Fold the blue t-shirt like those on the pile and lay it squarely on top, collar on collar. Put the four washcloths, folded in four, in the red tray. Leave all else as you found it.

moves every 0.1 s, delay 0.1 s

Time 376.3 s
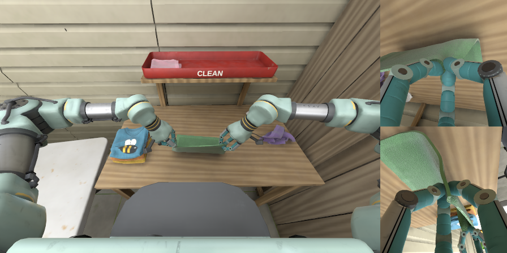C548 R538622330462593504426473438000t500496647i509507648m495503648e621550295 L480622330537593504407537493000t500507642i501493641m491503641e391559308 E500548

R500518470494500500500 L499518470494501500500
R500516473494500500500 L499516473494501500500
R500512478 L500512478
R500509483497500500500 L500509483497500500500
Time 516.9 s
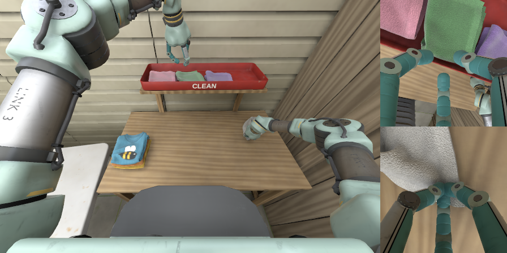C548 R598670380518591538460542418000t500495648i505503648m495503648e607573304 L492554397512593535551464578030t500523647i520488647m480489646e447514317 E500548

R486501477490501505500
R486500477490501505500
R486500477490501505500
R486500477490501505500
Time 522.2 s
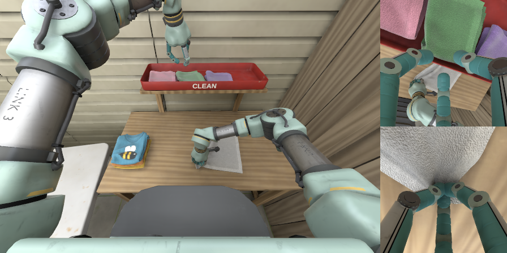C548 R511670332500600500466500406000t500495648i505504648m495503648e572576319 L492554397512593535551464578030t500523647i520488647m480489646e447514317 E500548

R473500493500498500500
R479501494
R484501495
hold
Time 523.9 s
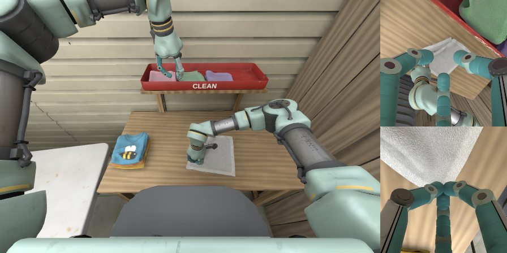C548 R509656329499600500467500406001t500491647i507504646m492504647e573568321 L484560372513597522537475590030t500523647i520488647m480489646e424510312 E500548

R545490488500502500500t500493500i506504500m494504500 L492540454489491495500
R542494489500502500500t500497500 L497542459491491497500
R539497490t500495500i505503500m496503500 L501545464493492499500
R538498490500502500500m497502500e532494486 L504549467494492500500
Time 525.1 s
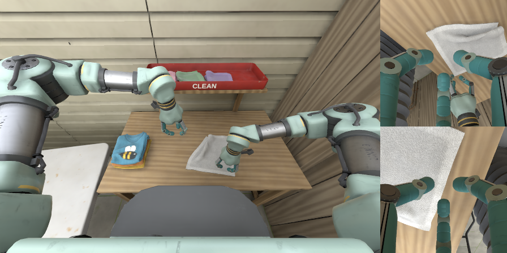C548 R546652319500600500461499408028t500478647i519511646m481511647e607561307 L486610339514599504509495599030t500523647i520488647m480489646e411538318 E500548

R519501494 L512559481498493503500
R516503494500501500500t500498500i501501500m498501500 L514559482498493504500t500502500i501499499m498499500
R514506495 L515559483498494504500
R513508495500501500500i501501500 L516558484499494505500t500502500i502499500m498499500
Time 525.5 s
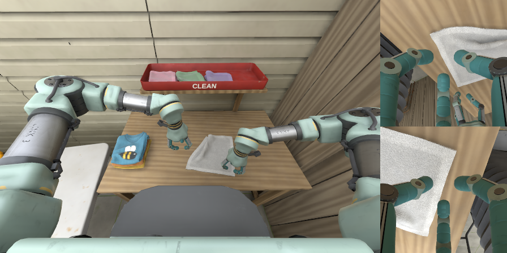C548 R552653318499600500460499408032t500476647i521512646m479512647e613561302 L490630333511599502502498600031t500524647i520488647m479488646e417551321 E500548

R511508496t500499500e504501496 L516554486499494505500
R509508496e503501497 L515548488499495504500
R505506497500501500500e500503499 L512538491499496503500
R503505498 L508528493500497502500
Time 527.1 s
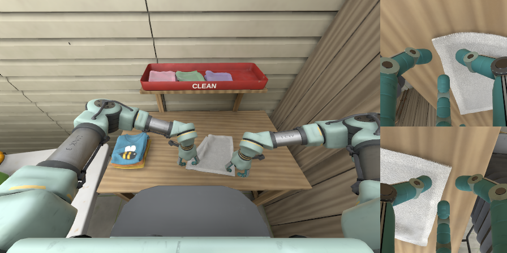C548 R557658317499600499458499409035t500474647i522513646m478512647e615563299 L497656328503600500493500600035t500526647i522487647m478487647e431569322 E500548

hold
R499500499 L499501499
R499501500 L499503499500499501500
R498504500501499499500 L499508498
R498507500 L499511497500498501500
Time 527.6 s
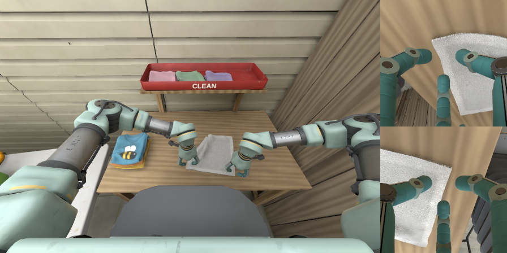C548 R557658317499600500459499409035t500474647i522513646m478512647e615563299 L497657328503600500492500600035t500526647i522487647m478487647e431569322 E500548

R498510499 L499515497500498501500
R498513499 L499517497500498502500
R499514499 L499518497
R499516499500499499500 L500518498500499502500
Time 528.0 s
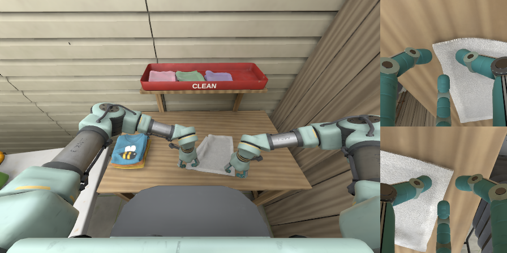C548 R557662317500600500459500409035t500474647i522513646m478512647e614565300 L497661327501600500490500600035t500526647i522487647m478487647e432572322 E500548

R499515499 L499518498500499501500
R499514499 L499516499
R499512499 L499512499
R499509500 L499509499
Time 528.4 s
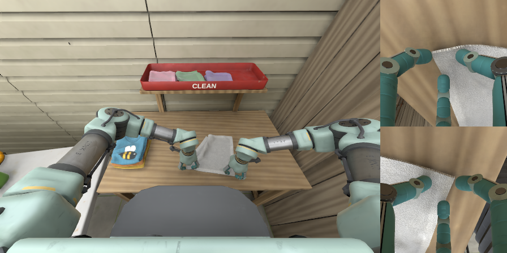C548 R557667317501600500460500408035t500474647i522513646m478512647e613569300 L497667327500600500489500599035t500526647i522487647m478487647e434576321 E500548

R499505499
hold
hold
hold
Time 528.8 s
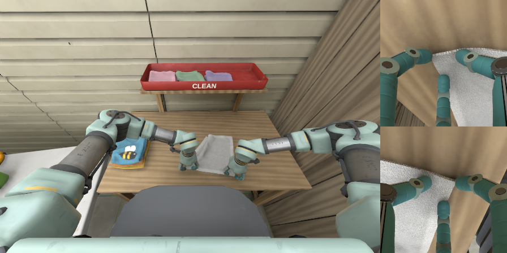C548 R557669317501600500460500408035t500474647i522513646m478512647e612571300 L497669327500600500489500599035t500526647i522487647m478487647e435578321 E500548

hold
R499500499 L499500499
R499501499 L499501499
R499502499 L499503499
R499502499 L500503499
R500502499m499501500 L500503499
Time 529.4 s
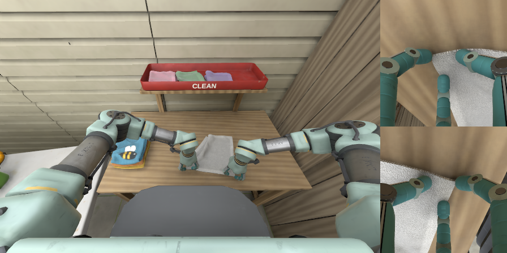C548 R557670317501600500460500408035t500474647i522513646m478512646e612571300 L497670327500600500489500599035t500526647i522487647m478487646e435579321 E500548

L499504499
R500501499 L499503499
R499501499500500500500 L499502499
hold
Rt500503500i497498500m502499500 Lt500497501i497501500m502502501
Rt500509497i489494496m510494496 Lt500495498i493504497m505504498
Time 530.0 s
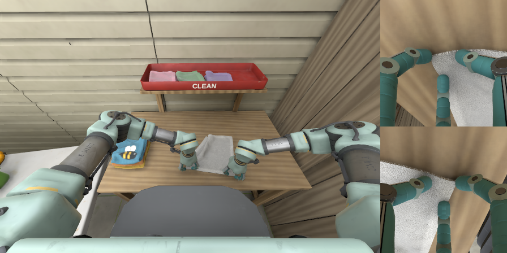C548 R557670318500600500460501408034t500475646i522513646m478513646e612571301 L497670328500600500489500599035t500525646i522487647m478487646e435579321 E500548

Rt500518492i478487488m522487488 Lt500485494i480511490m518511491
Rt500523489i473484482m527484483 Lt500477488i471517481m527516482
R500500498t500514494i484490490m517490490 Lt500484493i480512488m520512488
Rt500505499i493496497m507496497 Lt500494499i493505497m507504498
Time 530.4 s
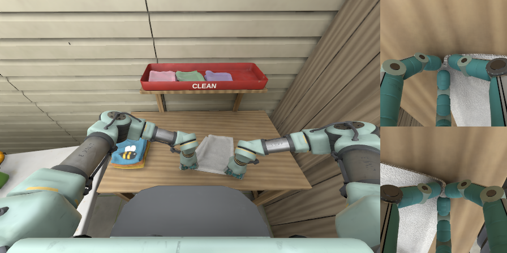C548 R557671317500600500460500408005t500488641i508504640m491505640e612572300 L497671327500600500489500599003t500512641i506496640m492496639e435579320 E500548

R499500498t500501501i497499500m503498500 L499500498t500499501i498502501m501501502
Rt500499501i499500501m501499501 L499501498t500500502i500500502m498499503
R499501499t500498502i501501502m499500502 L499503499t500500501i501500502m497498503
Rt500498502i502501502m498501502 Lt500501501i502499502m497498503
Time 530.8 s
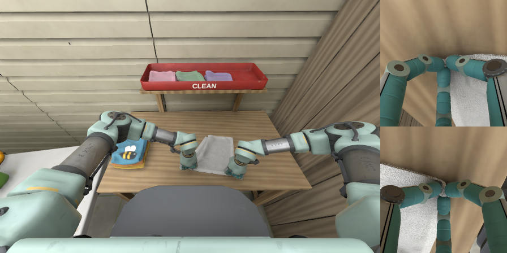C548 R557671317500600500460500408006t500488643i509505642m491506642e612572300 L497671327500600500489500599003t500513643i507496642m493496641e435580320 E500548

Rt500497502i503502502m497501502 L499502499t500502502i503499502m496498503
Lt500503502i503499502m496498503
Rt500497502m497502502 Li503499502m495497503
Rt500496502i502501501m496502502 Lt500504503i503499502
Rt500497503i501501502m497501503 Lt500505503i503498502m494497503
Rt500502499i493496497m504497498 Lt500500501i496502498m501501500
Rt500510495i482490489m515491491 Lt500495498i489507494m508504497
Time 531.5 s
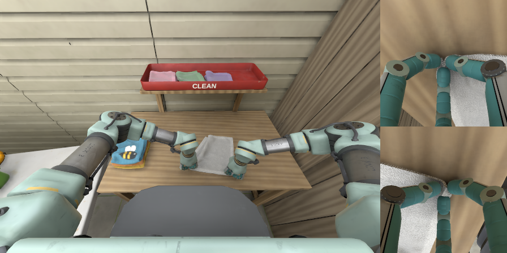C548 R557671318500600500460500408011t500487644i513507645m489506644e612572301 L497671328500600500489500599008t500512644i511493646m491495643e435580321 E500548

Rt500516491i477487483m521488485 L499502499t500492496i486508491m511506494
Rt500517490i477487482m522487483 Lt500490495i485508491m513508492
Rt500524484i470483472m530483473 Lt500482489i476514480m523513482
Rt500525483i469482470m531482472 Lt500476484i470517472m529517474
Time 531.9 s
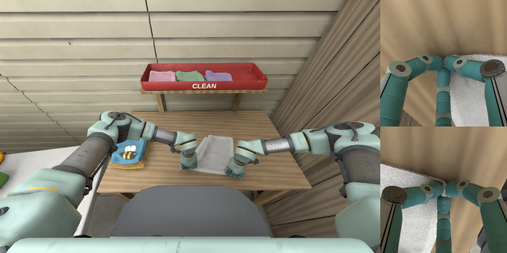C548 R557671318500600500460501408003t500490643i508505643m492505643e612572301 L497671327500600500489500599001t500510643i507496643m493496643e435580320 E500548

R499501498 Lt500475483i469518470m530518472
Rm531482471 L498502498i469518469m530518471
Ri469482470 Lt500476483
R500501498 Li469519469
R500502498
hold
hold
R500501498
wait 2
R499499499 L499500499500499500500
R499496499500501501500 L498497499
R499492500 L498493499500498499500
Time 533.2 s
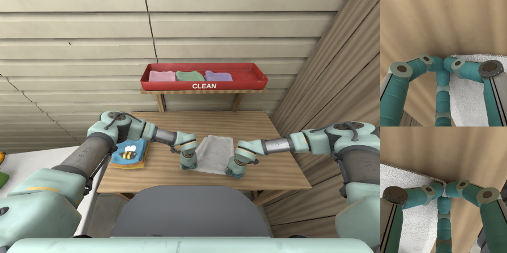C548 R557671318500600500460501408003t500491643i508505643m492506643e612572301 L497671327500600500489500599000t500508643i506496643m494495642e435580320 E500548

R499487501500502502500 L498488500500497498500
R498483502500502502500 L498483500500496497500
R498479503500502503500 L498480500500496497500
R497478503500502503500 L498479500500495497500
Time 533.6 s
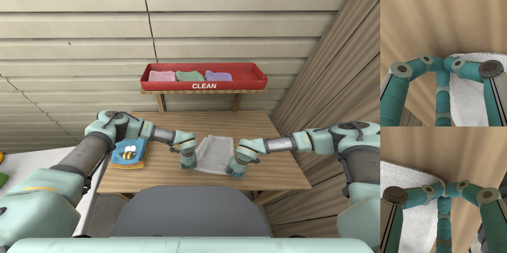C548 R557668318498600500458500409003t500491643i508505643m492506643e613570299 L497668327502600500486500599000t500508643i506496643m494495642e433578320 E500548

R498478503499502503500 L499478501499496497500
R498480503499502503500 L499479501499496497500
R498481503 L498481500499496498500
R498485501500502502500 L498485500500497498500
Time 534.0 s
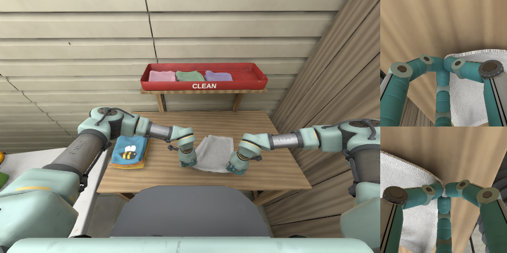C548 R556662319495600500456498410003t500491643i508505643m492506643e616567298 L497662328505600499482501598000t500508643i506496643m494495642e430575321 E500548

R498488501 L499488500
L499493499500499499500
L499496499
R499498499 L499498499
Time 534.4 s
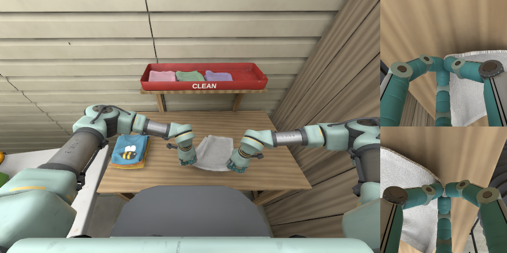C548 R556658320493600500455497411003t500491643i508505643m492506643e617565297 L497658328507600500479502598000t500508643i506496643m494495642e428573321 E500548

hold
hold
R499494500500500501500 L499495500500499499500
R499490502 L498490501500498499500
R498482506500501502500 L497483503500497498500
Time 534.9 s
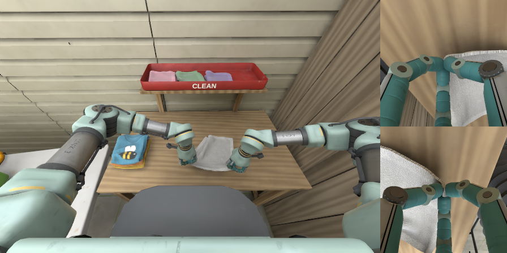C548 R556657320493600500455496411003t500491643i508505643m492506643e617565297 L497657328507600499478502598000t500508643i506496643m494495642e428573321 E500548

R497477508500502503500 L496476504500496497500
R496470511500502504500e504483499 L495470506500495495500
R496466512500502505500e503481499 L495466506500494495500
R496463512500502505500 L494463506499494495500
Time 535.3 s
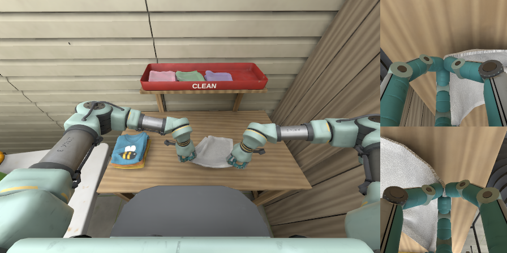C548 R555650323489599500454495412003t500491643i508505643m492506643e618561296 L496650330511599500474503596000t500508643i506496643m494495642e424569321 E500548

R496462512500502505500 L494462506499494495500
R496462511500503505500 L494462506499494494500
R495462510499503505500 L494462504499494494500
R495462508499503505500 L494461503499493495500
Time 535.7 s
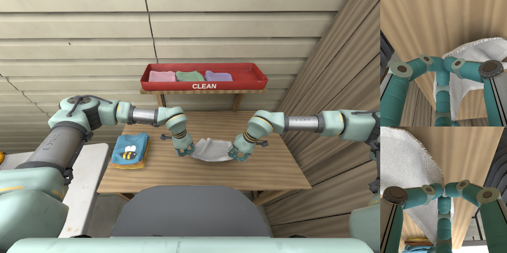C548 R554638327484599500452492413003t500491643i508505643m492506643e620555295 L495639332517599499467506594000t500508643i506496643m494496642e418564320 E500548

R494461507500502505500 L493461502499494495500
R495461506500502505500 L493461502499494495500
R495461505500502505500 L493461501499494495500
R494461505499502505500 L493461501499494495500
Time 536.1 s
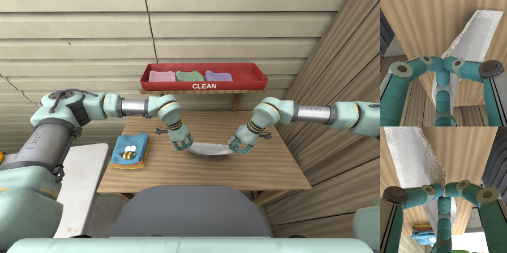C548 R552626330478598500450489414003t500491642i508505643m492506643e622550293 L493626334522598500461509592000t500508643i506496643m494496642e412559319 E500548

R494461505499502505500 L493461500498494495500
R494461505499502505500 L493461501498495495500
R494461505499503505500e499483499 L493461501498495495500
R494461504499503505500 L493461500498495495500
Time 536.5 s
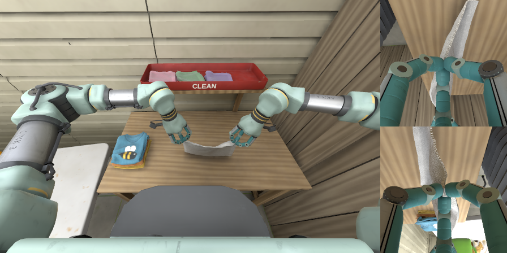C548 R550614332473596500449485415003t500491642i508505643m492506643e623546292 L491614334527596500456513589000t500508643i506496643m494496642e407553317 E500548

R493460503499503505500 L493461500498495495500e486482493
R493460502500502505500 L492461499498494495500
R493460502500502505500 L492461499498494495500
R494463501500502504500 L493463499499495496500
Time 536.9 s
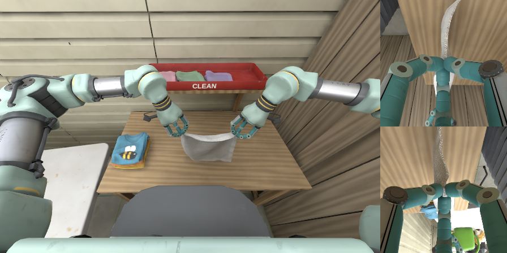C548 R548601333467594500447482417003t500491642i508505643m492506643e624540291 L489602335533595499452517586000t500508643i506496643m494496642e403548315 E500548

R494467501499502504500 L494467499499496496500
R495473500 L495473499499497497500
R496480500499501502500 L496480499499497497500
R497487499 L497487499
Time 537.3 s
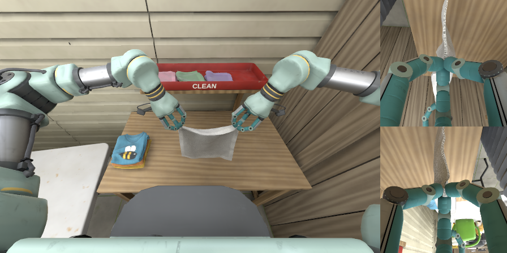C548 R547592334464593500446479418003t500491642i508505643m492506643e624537290 L487592335537593500448520583000t500508643i506496643m494496642e399543313 E500548

R499493499500500501500
hold
hold
hold
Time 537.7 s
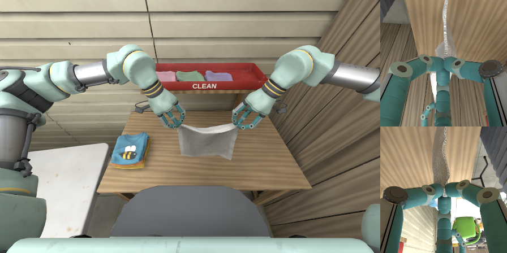C548 R547589334463593500446478419003t500491642i508505643m492506643e624536290 L487589335538593500448522582000t500508643i506496643m494496642e398542312 E500548

hold
hold
hold
hold
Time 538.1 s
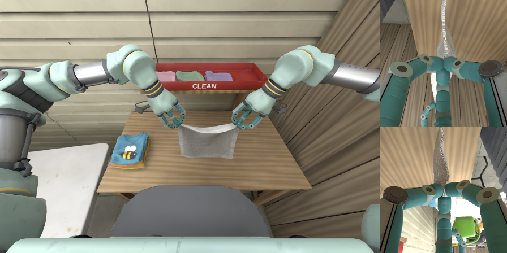C548 R547589334463593500446478418003t500491642i508505643m492506643e624536290 L487589335538593500448522582000t500508643i506496643m494496642e398542312 E500548

hold
hold
hold
hold
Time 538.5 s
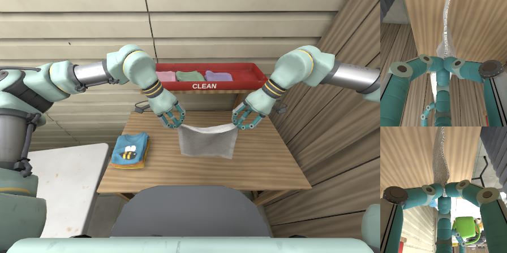C548 R547589334463593500446478418003t500491642i508505643m492506643e624536290 L487589335538593500448522582000t500508643i506496643m494496642e398542312 E500548

hold
hold
hold
hold
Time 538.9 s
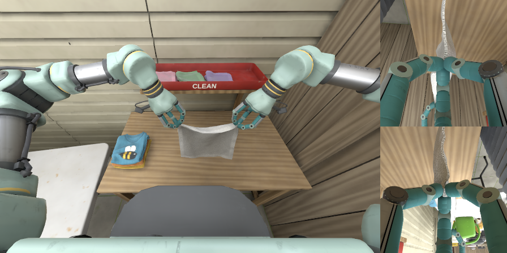C548 R547589334463593500446478418003t500491642i508505643m492506643e624536290 L487589335538593500448522582000t500508643i506496643m494496642e398542312 E500548

R499499503501500500500 L499500503501500500500
R500501508 L499501508
R500503515503501500500 L498503515502500500500
R501504522503501500500 L498504522503500500500
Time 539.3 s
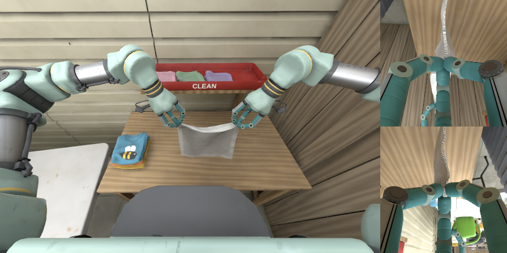C548 R547590336462593501446479418003t500491642i508505643m492506643e623536290 L487590337538593500448521582000t500508643i506496643m494496642e399542312 E500548

R501506528505501500500 L498506528504500500500
R501508532505500500500 L498508532505500500500
R501510535506500500500 L499509535506500500500
R500510538506500500500 L499510538506500500500
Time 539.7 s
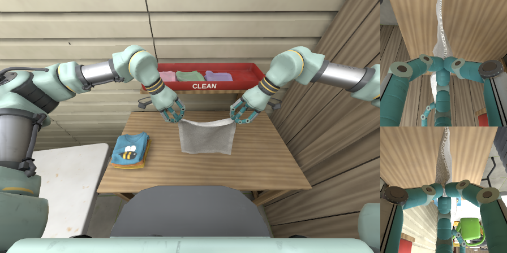C548 R547592345462593505446483418003t500491642i508505643m492506643e621537293 L486592346538593504448518583000t500508643i506496643m494496642e400543313 E500548

R500511541506500500500 L499511541506500500500
R500512542506500500500 L499512542506500500500
R500513539505500500500 L500513539506500500500
R500515532505501500500 L499515533505500500500
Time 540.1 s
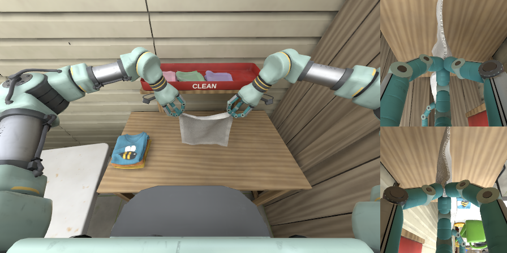C548 R547596359462592511446488417003t500491642i508505643m492506643e617540298 L487596359538592510448512584000t500508643i506496643m494496642e404545315 E500548

R499519520504501500500 L500520520504500500500
R499524506 L499524507
R499529494 L499529493
R500532485500500500500e503515499 L499532485500500500500
